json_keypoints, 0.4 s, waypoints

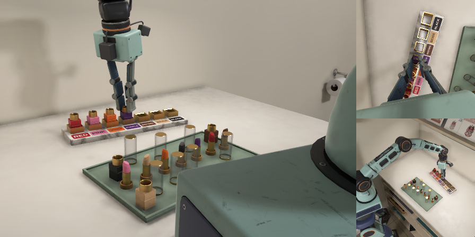R 709 3 68, 10 -13 -99, -81 -58 0, 19. Camera -92 263 328, 84 -43 -34, -44 -90 4
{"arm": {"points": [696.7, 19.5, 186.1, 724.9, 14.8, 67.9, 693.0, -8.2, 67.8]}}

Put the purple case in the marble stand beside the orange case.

{"arm": {"points": [696.9, 19.6, 185.1, 731.1, 19.0, 67.0, 686.8, -12.3, 66.8]}}
